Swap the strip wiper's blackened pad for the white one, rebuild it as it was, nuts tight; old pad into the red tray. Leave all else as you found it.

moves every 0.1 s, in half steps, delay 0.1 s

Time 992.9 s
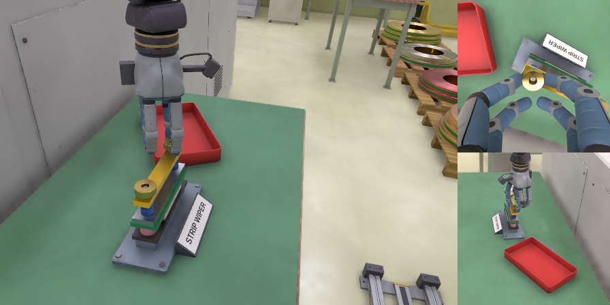C533 R479576374500600500543500410026t519479647i518521647m482513645r482488644e536457323

R502500496500474500500i502496499
Rt500508498i502492498m500499500r500502500
Rt500510496i502489496m500495498r500505498
Rt500511496i502488496m500494498r500506498
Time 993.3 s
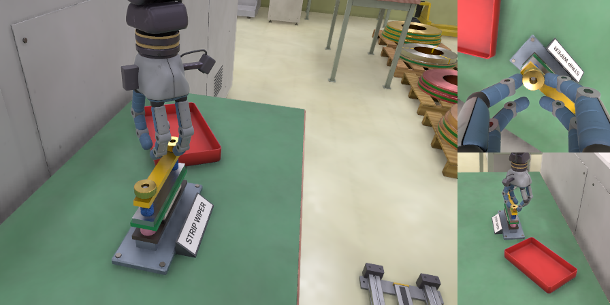C533 R479576373500600500558500419025t518480647i518521647m482515645r482485645e536457322

R500500500500504500500t500505498i501494498m500498499r500502499
R500500500500510500500t500499500i500501500m500504501r500496501
R500500502500520500500
R498500504500534500500t500499500i500501500m500505501r500495501
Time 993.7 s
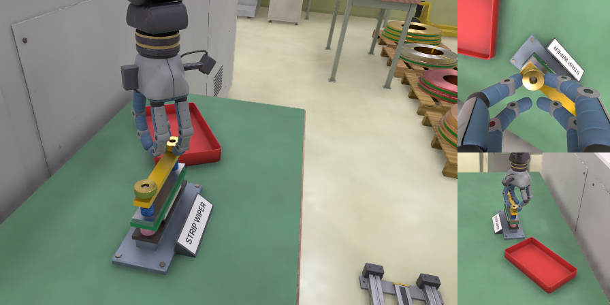C533 R479576373500600500556500417026t518479647i518521647m482512644r482489644e536457322

R497500508500560500500i500502500m500503501r500496501
R497500512498588500500t500499500m500503501
R498500516498608500500t500496500i500505500m500506501r500494501
R500500518498614500500t500493499i500507500m500510501r500490501
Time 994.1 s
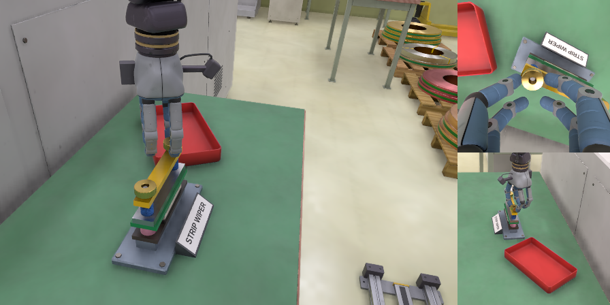C533 R479576375500600500510500400030t518477647i518523647m482517645r482484645e535458324

R504500518500616498500t500494499i500505500m500509501r500490501
R510500517500616498500t500498500m500507501r500492501
R512502513500616500500
R513500511498616500500t500501500
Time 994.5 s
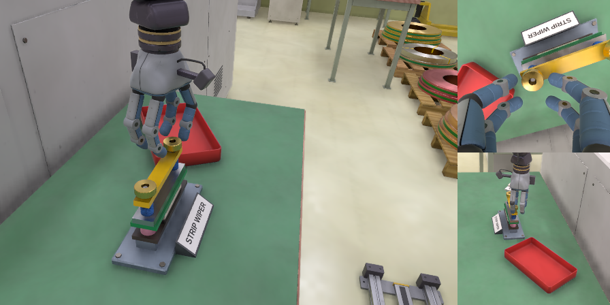C533 R480576379500600500435500424041t518471647i518528647m482527646r482474646e536458325

R515500508498616500500
R517500506500616500500
R518500502500616500500
R518500498498616500500
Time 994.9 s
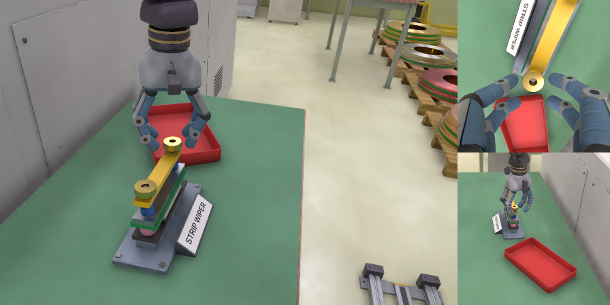C533 R483576380500600500400500496041t518472647i518528647m482528647r482473646e537458325

R515500494498616500500
R515500490500616500500
R513500488500616498500
R511500487498616500500
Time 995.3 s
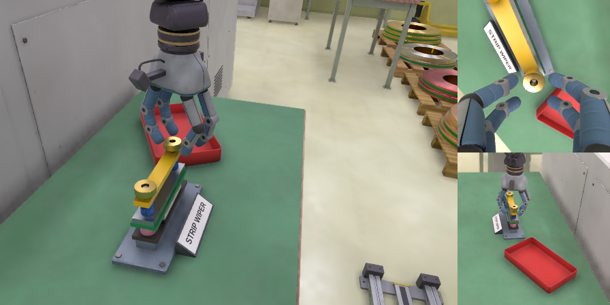C533 R486576379500600501428499570041t518472647i518528647m482528647r482472646e539456324

R506502485498616500500
R504500483498616500500
R500500482498616498500
R498500482500616500500
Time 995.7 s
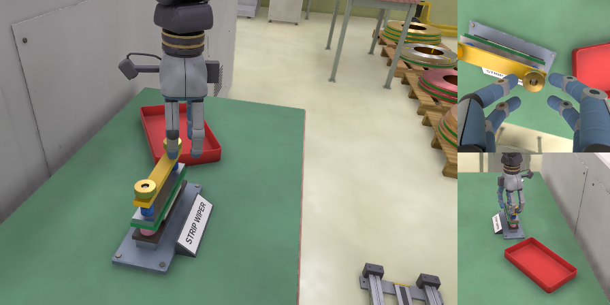C533 R488576376500600500491500600041t518472647i518528647m482528647r482472646e540455323

R494500485500616500500
R490500485500616500500
R486500487498616500500
R485500490498616500500
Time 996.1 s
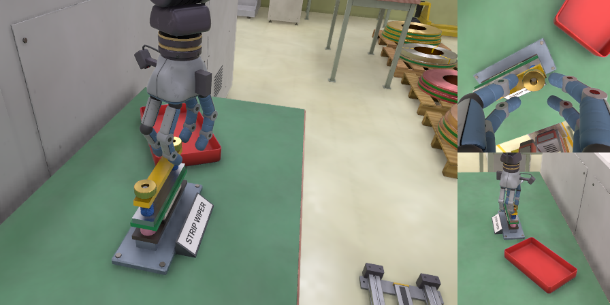C533 R486576372500600500574500568041t518472647i518528647m482528647r482472646e540455321

R483500494498616500500
R483500496498616498500
R482500500500616498500
R482500504500616500500
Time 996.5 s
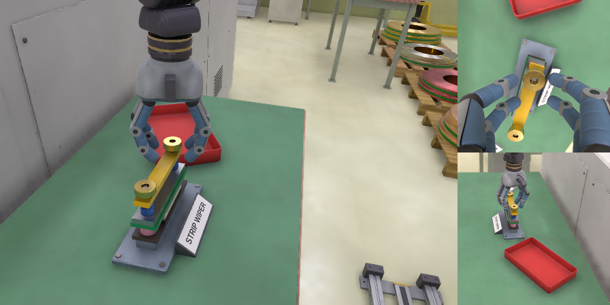C533 R483576371500600500600500493041t518472647i518528647m482528647r482472646e538456321

R486500504500592500500
R494500503498548500500
R498502500500514500500
hold
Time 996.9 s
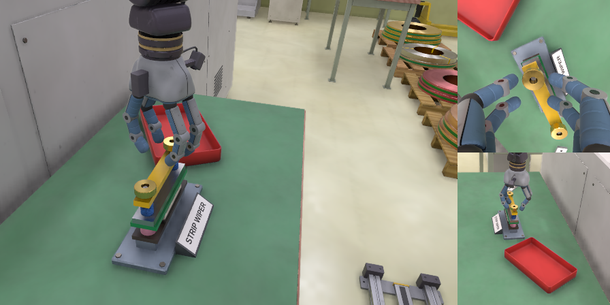C533 R481576372500600500583500445041t518472647i518528647m482528647r482472646e537456322

hold
hold
Rt500503500i500496500m500496500r500503500
Rt500507500i500494500m500495500r500504500
Rm500495500r500504500
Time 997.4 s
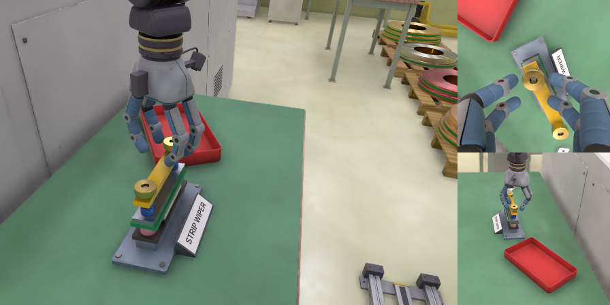C533 R481576372500600500583500445038t518473647i518527647m482526647r482473646e537456321

Rt500505500i500494500m500495500r500504500
Rt500505500i500494500m500495500r500504500
Rt500501500r500504500
Ri500499499m500497500r500504500
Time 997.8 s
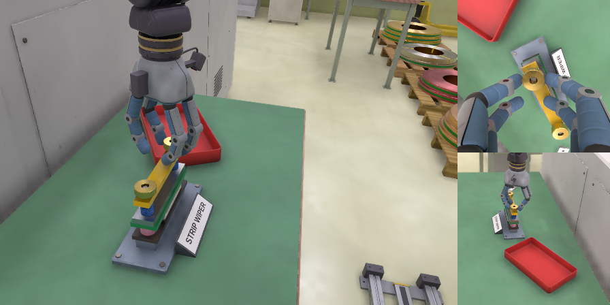C533 R481576372500600500583500445027t518479647i518522647m482520647r482478646e537456321

Rt500505498i500492497m500495498r500505499
Rt500510497i500486495m500489496r500510497
Rt500513495i500481493m500485493r500514494
R502500500500494500500m500488495r500511495
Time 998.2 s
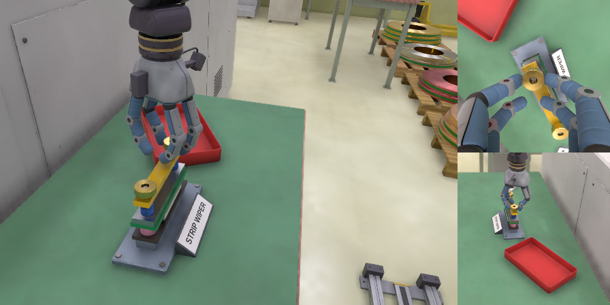C533 R481576372500600500583500445025t518480647i518521647m482513644r482486645e537456321

R502500500500486500500t500513495i500481493m500492497r500507497
R504498500500470500500t500513496m500497500
R508498497500450500500
R512498497500426500500
